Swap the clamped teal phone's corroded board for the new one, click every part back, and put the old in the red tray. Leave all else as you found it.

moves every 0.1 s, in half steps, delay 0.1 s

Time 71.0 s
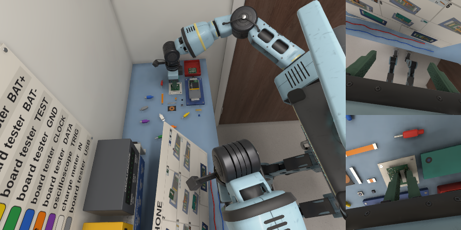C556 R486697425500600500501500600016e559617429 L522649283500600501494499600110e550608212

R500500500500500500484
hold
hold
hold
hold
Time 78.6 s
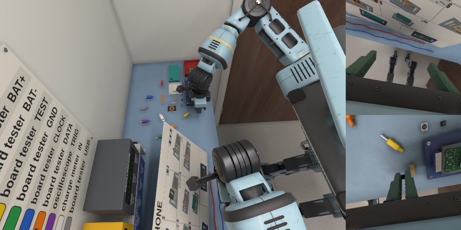C556 R514689385500600500500500600009e568603430 L522649283500600501494499600110e550608212

R499484581
R499498578
R499514564
R499522545
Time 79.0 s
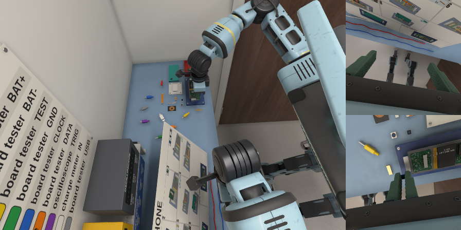C556 R514688399500600499500501600009e576608437 L522649283500600501494499600110e550608212

R500520522
R498512506
R500506500
R500502500
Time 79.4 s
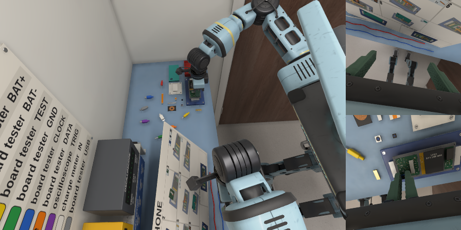C556 R514691403500600500500500600009e577609438 L522649283500600501494499600110e550608212

hold
hold
R500504500
R500510500
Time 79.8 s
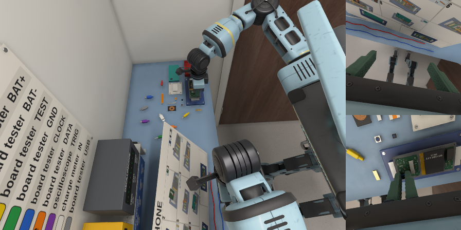C556 R514692403500600500500500600009e577609438 L522649283500600501494499600110e550608212

R500512500
R500512500
R500512500
R500514500
